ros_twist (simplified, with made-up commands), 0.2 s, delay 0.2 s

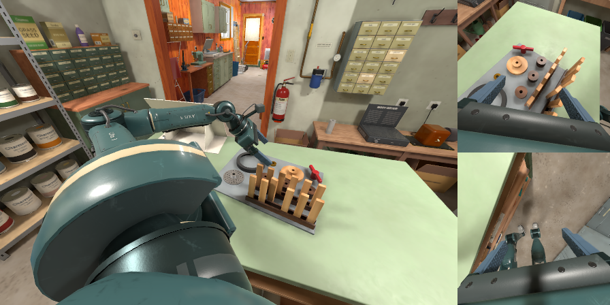R 379 -171 1079, 0 0 -100, 0 -100 0, 110. L 409 448 1052, 64 -32 -70, -52 -85 -8, 110. Base. Head 63 35. Camera 69 78 1388, 37 72 -58, 89 -46 0

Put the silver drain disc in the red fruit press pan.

right_twist: {linear: {x: 0.000, y: 0.000, z: 0.000}, angular: {x: 0.00, y: 0.00, z: 0.00}}
right_gripper: {position: 0.110}
left_twist: {linear: {x: -0.108, y: 0.149, z: -0.014}, angular: {x: -0.07, y: 0.07, z: 0.71}}
left_gripper: {position: 0.110}
cmd_vel: {linear: {x: 0.000, y: 0.000}, angular: {z: 0.00}}
head: {pan: 0.00, tilt: 0.00}
